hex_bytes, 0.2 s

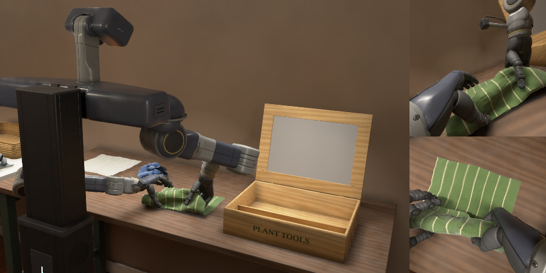R -48 684 1564, -62 69 -38, 34 67 66, 0, tips 15 34 124, 22 49 125, 4 50 125, -12 62 121, -28 49 109. L -149 669 1616, 58 76 29, -38 57 -73, 83, tips 15 2 124, 21 -96 125, 4 -96 125, -13 -96 122, -27 -94 107. Base. Camera 1538, 1 25 97, 100 -2 0

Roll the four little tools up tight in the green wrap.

800800800800800800FFD8008008008008008008008008008008008008008008008118247F88B97F6850236800800800800800800800800800800800800800800800800800800
